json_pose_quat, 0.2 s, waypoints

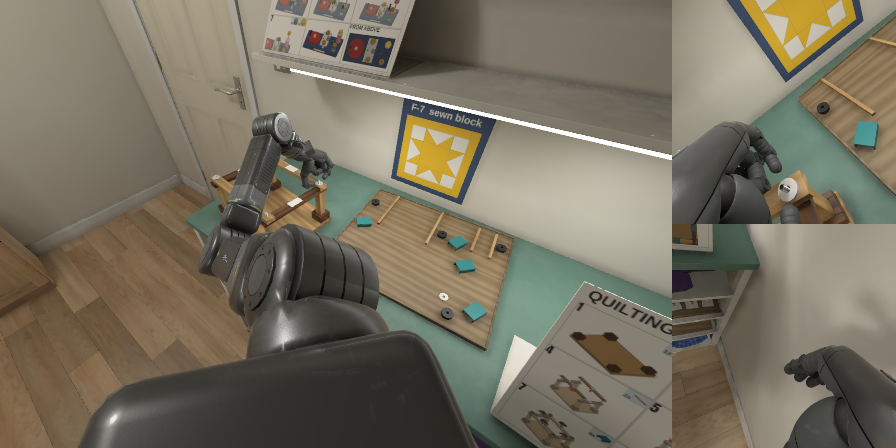R 277 -376 204, -25 4 -97, 95 -16 -26, 96, tips 15 -12 123, 21 106 124, 4 106 125, -13 107 122, -28 104 102. L 80 743 151, 6 -7 -100, -81 -59 -1, 20, tips 17 -22 106, 17 -71 108, 7 -43 73, -10 -41 64, -21 -39 57. Base. Head 79 44. Camera 5 82 621, 14 71 -69, 98 -19 0
{"right": {"position": [0.277, -0.376, 0.204], "rotation": [0.099, -0.758, -0.640, 0.083], "gripper": 0.096, "thumb": [0.015, -0.012, 0.123], "index": [0.021, 0.106, 0.124], "middle": [0.004, 0.106, 0.125], "ring": [-0.013, 0.107, 0.122], "little": [-0.028, 0.104, 0.102]}, "left": {"position": [0.080, 0.743, 0.151], "rotation": [0.016, 0.890, -0.454, 0.042], "gripper": 0.020, "thumb": [0.017, -0.022, 0.106], "index": [0.017, -0.071, 0.108], "middle": [0.007, -0.043, 0.073], "ring": [-0.010, -0.041, 0.064], "little": [-0.021, -0.039, 0.057]}, "base": [0.000, 0.000, 0.000], "head": [1.379, 0.764]}

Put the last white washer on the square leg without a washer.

{"left": {"position": [0.092, 0.728, 0.171], "rotation": [0.018, 0.881, -0.471, 0.038], "gripper": 0.019, "thumb": [0.017, -0.023, 0.106], "middle": [0.007, -0.044, 0.073], "ring": [-0.010, -0.040, 0.066], "little": [-0.021, -0.039, 0.058]}}
